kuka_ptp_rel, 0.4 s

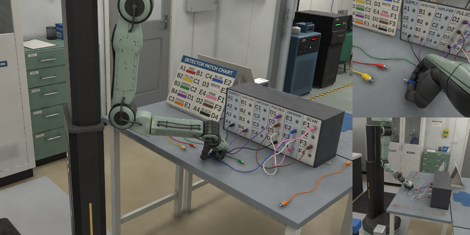R joints 19 -12 99 42 -74 -40, 424 56 -2, -16 37 -91, 92 38 0, 2, tips 22 39 129, 24 69 131, 8 53 90, -14 49 79. Torso joints 808. Base. Camera -266 -1411 831, 32 87 -37, 95 -32 4

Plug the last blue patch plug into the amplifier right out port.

GRIP(0.0)
SET_thumb({thumb_x 1.6, thumb_y 7.6, thumb_z -2.3})
SET_index({index_x 1.6, index_y -5.7, index_z -2.6})
SET_middle({middle_x 0.9, middle_y -0.2, middle_z -5.1})
SET_ring({ring_x 0.0, ring_y -0.2, ring_z -4.8})
